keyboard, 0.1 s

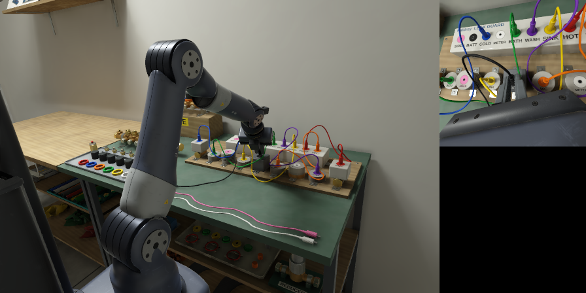R 115 411 975, 19 79 58, 95 0 -31, 11. Base. Camera 1362, -3 37 93, 100 8 0

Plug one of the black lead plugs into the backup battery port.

> f5 x11
